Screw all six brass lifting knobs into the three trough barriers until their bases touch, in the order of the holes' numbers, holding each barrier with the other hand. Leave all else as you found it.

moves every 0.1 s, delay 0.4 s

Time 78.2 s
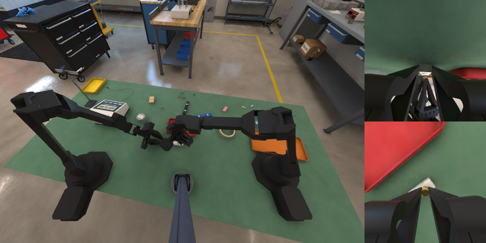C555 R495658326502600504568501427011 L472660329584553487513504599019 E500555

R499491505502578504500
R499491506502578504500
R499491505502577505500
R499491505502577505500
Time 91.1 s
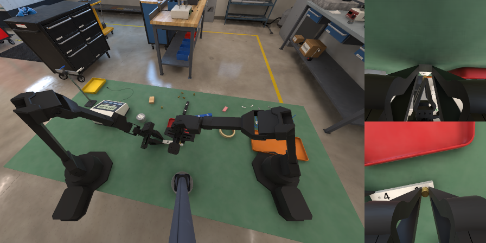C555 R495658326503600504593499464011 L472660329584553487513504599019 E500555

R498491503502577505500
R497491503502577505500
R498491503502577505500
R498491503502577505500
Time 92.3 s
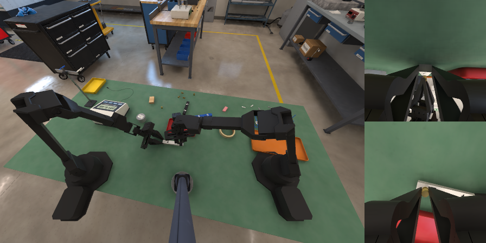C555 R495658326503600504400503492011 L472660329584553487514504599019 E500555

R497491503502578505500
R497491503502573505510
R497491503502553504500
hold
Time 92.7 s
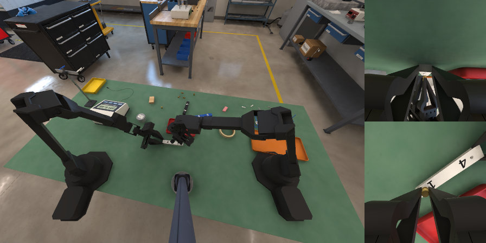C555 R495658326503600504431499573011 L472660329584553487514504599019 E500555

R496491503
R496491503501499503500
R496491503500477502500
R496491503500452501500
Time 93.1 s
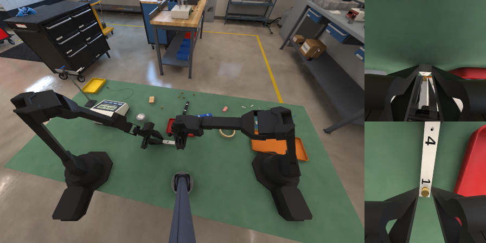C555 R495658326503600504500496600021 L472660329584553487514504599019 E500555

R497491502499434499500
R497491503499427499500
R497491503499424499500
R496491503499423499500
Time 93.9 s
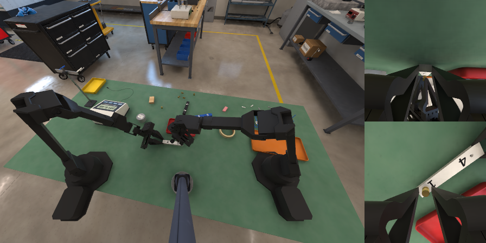C555 R495658326503600504419501558021 L472660329584553487514504599019 E500555

R496491503499424500500
R496491503499424500500
R496491503499423500500
R497491502499423499500
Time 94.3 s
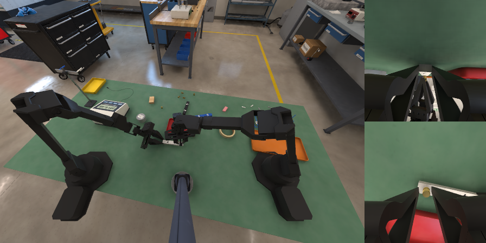C555 R495658326504600504404505473021 L472660329584553487514504599019 E500555

R497491502499424499500
R497491502499424499500
R497491502499424499500
R497491502499423499500
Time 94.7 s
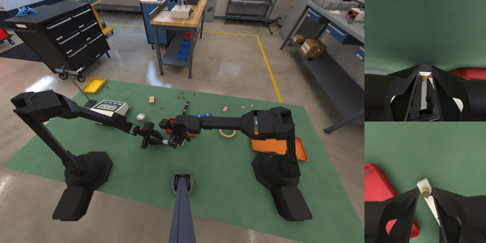C555 R495658326503600504461505408021 L472660329584553487514504599019 E500555

R497491502499423499500
R497491502499423499500
R497491502499424499500
R497491502499423499500
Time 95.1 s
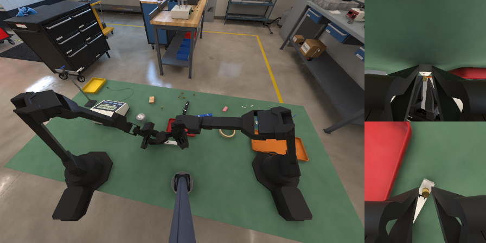C555 R495658326503600504547502412021 L472660329584553487514504599019 E500555

R497491502499423499500
R497491502499423499500
R497491502499423499500
R497491502499428499500
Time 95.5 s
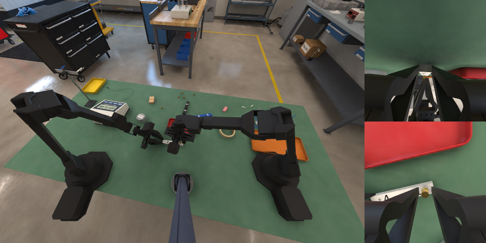C555 R495658326503600504598498482021 L472660329584553487514504599019 E500555

R497491502500448500500
hold
hold
R496491502
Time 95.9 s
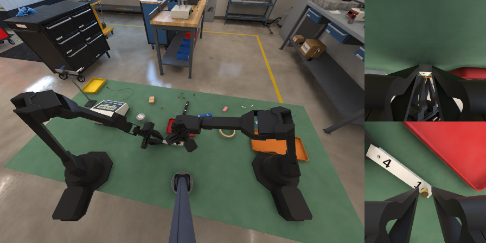C555 R495659326503600504575495566021 L472660329584553487514504599019 E500555

hold
R496491502500499503479
hold
hold
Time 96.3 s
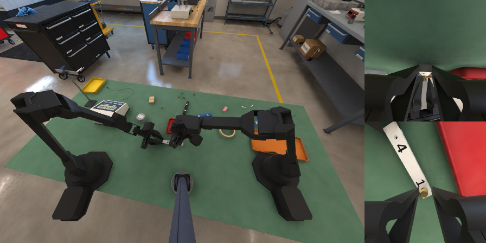C555 R495659326503600504549495587021 L472660329584553487514504599019 E500555

R497491503501500502500
R497491503501504502500
R497491503501525503500
R497491503502549504500
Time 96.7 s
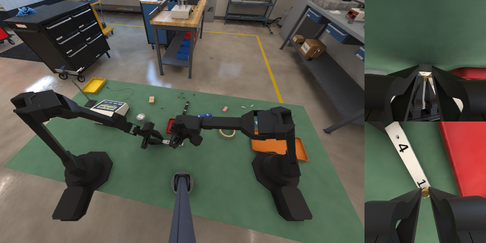C555 R495659326503600504548495588011 L472660329584553487514504599019 E500555

R497491503502568505500
R497491503502575505500
R497491503503576505500
R497491503503577505500
R497491503503577505500
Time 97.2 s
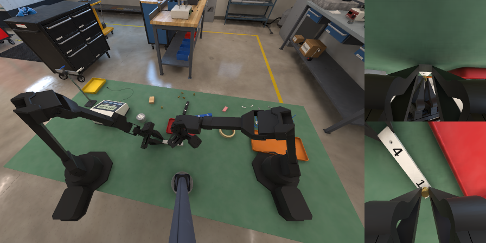C555 R495659326503600504567495574011 L472660329584553487514504599019 E500555

R497492502503577505500
R497492502503577505500
R497492502502577505500
R497492502502577505500
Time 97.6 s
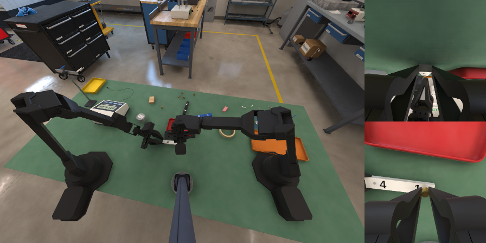C555 R495659326503600504600497496011 L472660329584553487514504599019 E500555

R497492502502577505500
R497492502502577505500
R497492502502577505500
R497492502502577505500
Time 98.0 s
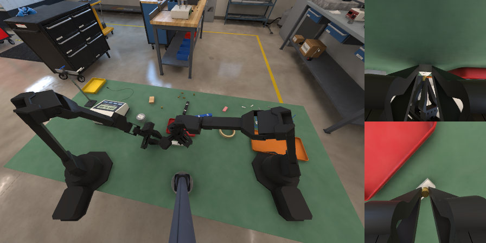C555 R495659326503600504559501419011 L472660329584553487514504599019 E500555

R497492502502577505500
R497491502502578505500
R497491502502577505500
R497491502502577505500
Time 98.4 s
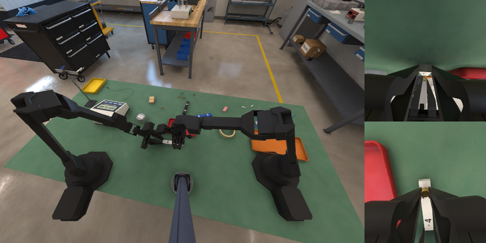C555 R495659326503600504475505403011 L472660329584553487514504599019 E500555

R497491503502577505500
R497491503502577505500
R497491503502577505500
R497491503502577505500
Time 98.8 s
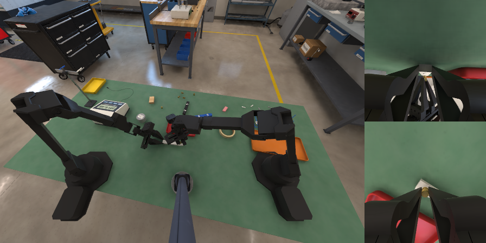C555 R495659326503600504409504460011 L472660329584553487514504599019 E500555

R497491503502577505500
R497491502502578505500
R497491502502574505510
R497491502502553504500
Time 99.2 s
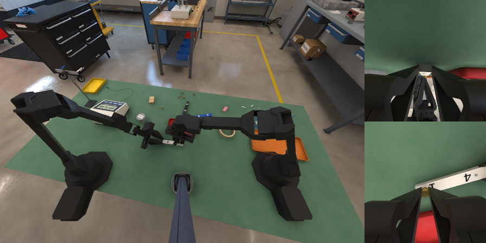C555 R495659326503600504411501546011 L472660329584553487514504599019 E500555

hold
R496491503501511503500
R496491503501499503500
R496491503500477502500
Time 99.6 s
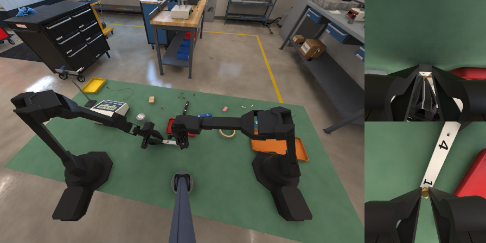C555 R495659326503600504479497598013 L472660329584553487514504599019 E500555

R496492502500452501500
R497492502499433499500
R497492502499426499500
R498492502499424499500
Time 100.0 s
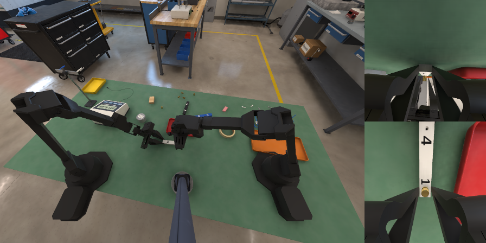C555 R495659326503600504503496600021 L472660329584553487514504599019 E500555

R497492503499423499500
R498492503499423499500
R498492503499423498500
R498492502499424499500
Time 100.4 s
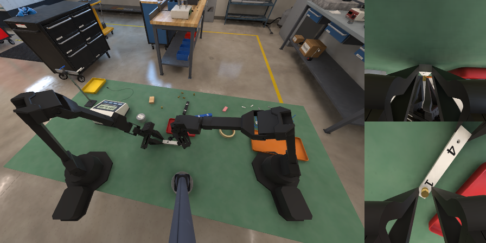C555 R495659326503600504442498582021 L472660329584553487514504599019 E500555

R498492502499424499500
R497491502499424499500
R498491502499424499500
R498491502499423499500
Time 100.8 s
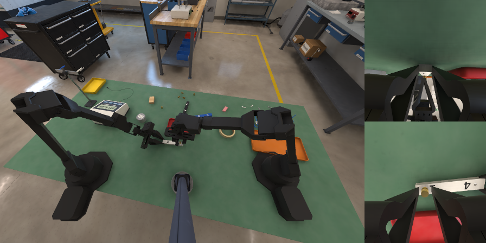C555 R495659326503600504400503506021 L472660329584553487514504599019 E500555

R497491502500423499500
R497491502500423499500
R497491502500423499500
R497491501499423499500
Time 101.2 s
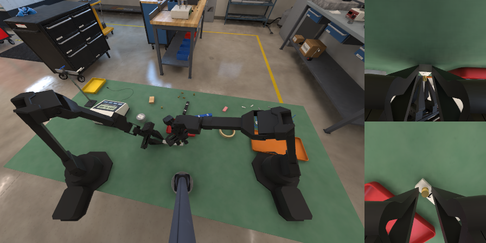C555 R495659326503600504433505426021 L472660329584553487514504599019 E500555

R497491501499423498500
R497491501499424499500
R497491501499424499500
R496491502499423499500
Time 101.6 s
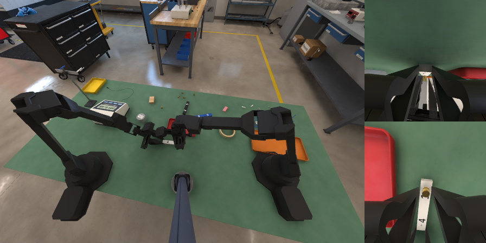C555 R495659326503600504516504401021 L472660329584553487514504599019 E500555

R497491502499423499500
R497491502499423499500
R497491502499423499500
R497491502499424499500
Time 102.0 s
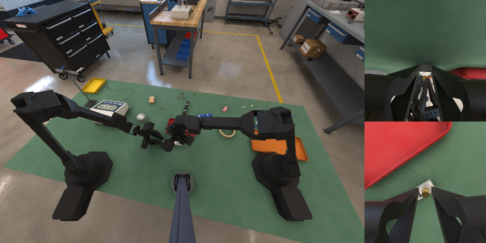C555 R495659326503600504587499451021 L472660329584553487514504599019 E500555

R497491502499428499500
R497491502500448500500
R497491502500472501500
hold
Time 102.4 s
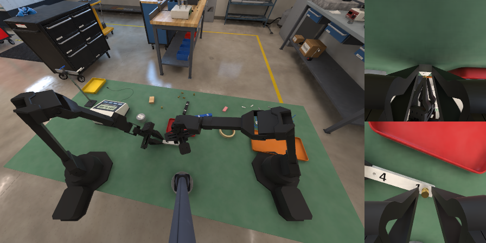C555 R495659326503600504592496538021 L472660329584553487514504599019 E500555

hold
R497491502500499502479
hold
hold
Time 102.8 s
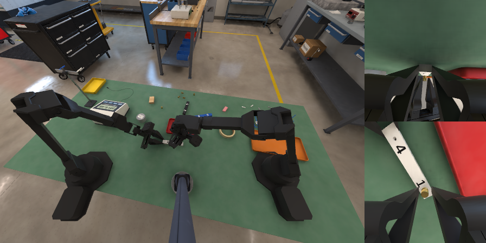C555 R495659326503600504550495586021 L472660329584553487514504599019 E500555

hold
R496491503501504503500
R496491502502525504500
R496491502502549505500
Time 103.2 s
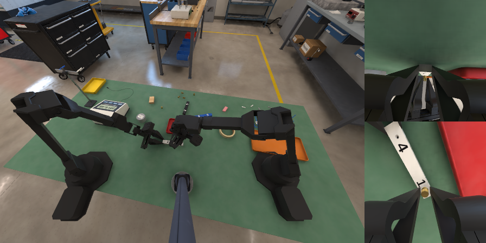C555 R495659326503600504548495587012 L472660329584553487514504599019 E500555

R497491502502567505500
R497491502503574505500
R497491502503576505500
R497491502503577505500
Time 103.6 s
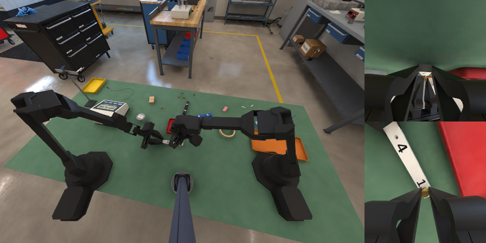C555 R495659326503600504554495584011 L472660329584553487514504599019 E500555

R497491502503576505500
R497491502503576505500
R497491502502576505500
R497491502502577505500
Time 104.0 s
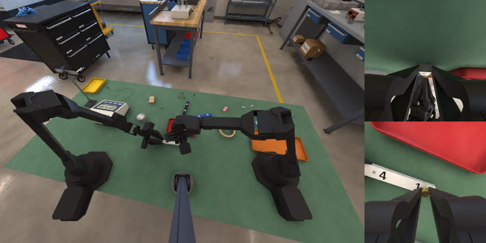C555 R495659326503600504598496518011 L472660329584553487514504599019 E500555

R497491502502577505500
R497491502502577505500
R497491502502577505500
R497491502502577505500
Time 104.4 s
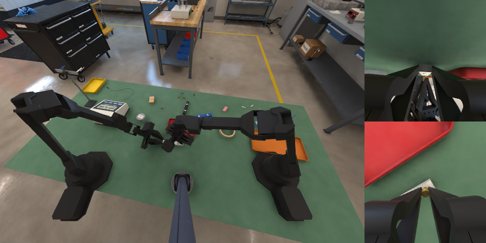C555 R495659326503600504576500435011 L472660329584553487514504599019 E500555

R497491502502577505500
R497491503502577505500
R497491502502577505500
R497491502502578505500
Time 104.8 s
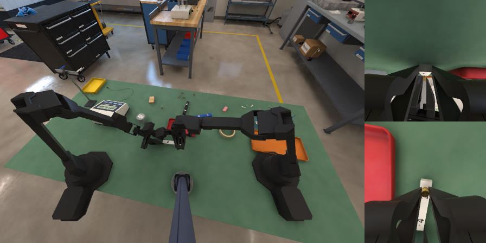C555 R495659326503600504497504400011 L472660329584553487514504599019 E500555

R497491502502577505500
R497491502502577505500
R497491502502578505500
R497491503502577505500
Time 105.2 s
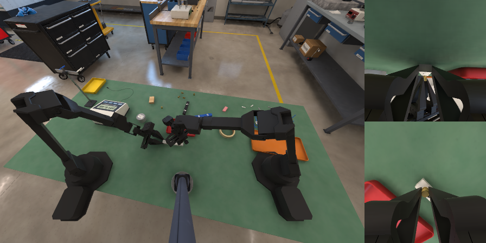C555 R495659326503600504420505440011 L472660329584553487514504599019 E500555

R496491503502577505500
R496491503502577506500
R496491503502578506500
R496491503502574506510
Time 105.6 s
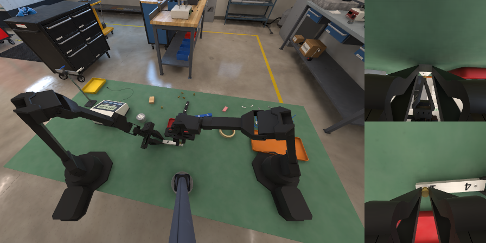C555 R495659326503600504403502525011 L472660329584553487514504599019 E500555

R496491503502553505500
hold
R496491503501511503500
hold
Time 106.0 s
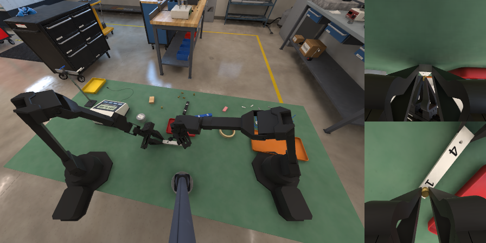C555 R495659326503600504459498591011 L472660329584553487514504599019 E500555

hold
hold
hold
R496491503501497502500
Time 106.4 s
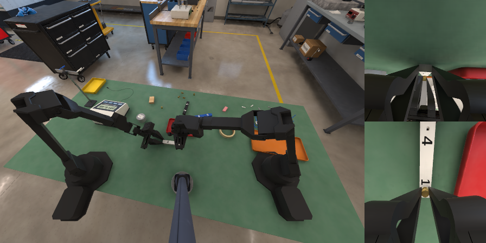C555 R495659326503600504503496600011 L472660329584553487514504599019 E500555

R496491503500476502500
R496491503500451501500
R496491503499433500500
R497491503499427499500
R497491503499424499500
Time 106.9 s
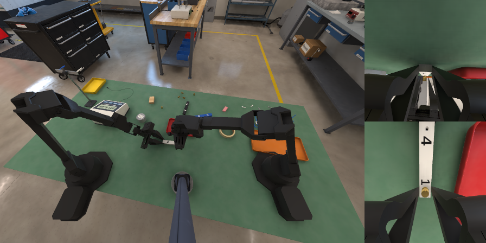C555 R495659326503600504502496600021 L472660329584553487514504599019 E500555

R497491503499424499500
R497491503499424499500
R497491503499424499500
R497491503499424499500
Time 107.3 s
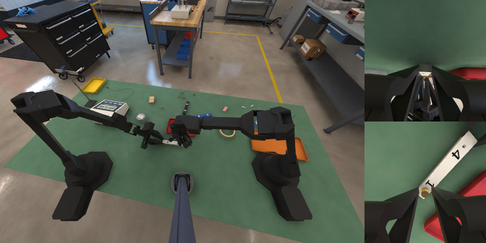C555 R495659326503600504433499574021 L472660329584553487514504599019 E500555

R496491503499424499500
R496491503499423499500
R496491504499423499500
R496491504499423499500
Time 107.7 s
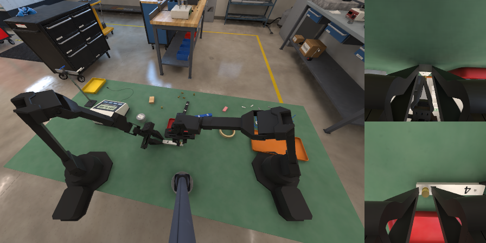C555 R495659326503600504400503495021 L472660329584553487514504599019 E500555

R496491504499424500500
R496491504499424500500
R496491503499424500500
R496491503499424499500
